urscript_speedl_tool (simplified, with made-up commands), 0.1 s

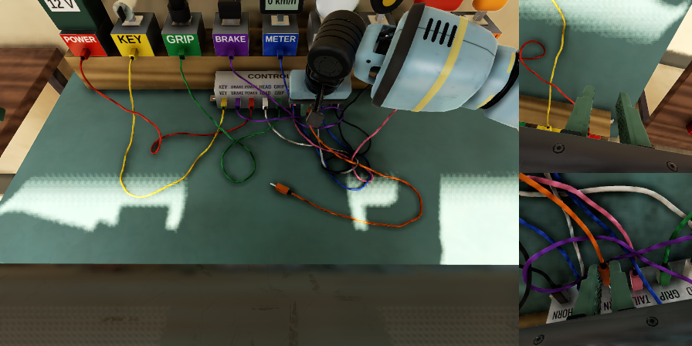R 114 419 409, 0 95 31, -100 0 -1, 11. L -401 259 249, 1 95 31, -100 1 2, 27. Base. Head 0 60. Camera 459, 0 87 50, 100 0 0

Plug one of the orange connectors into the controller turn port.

right: speedl(in_tool([-0.009, 0.000, 0.003, 0.00, 0.00, 0.00]), a=5)
right: rq_move(255)
left: speedl(in_tool([0.000, 0.000, 0.000, 0.00, 0.00, 0.00]), a=5)
left: rq_move(192)
set_base([0.000, 0.000, 0.00])
set_head([0.00, 0.00])
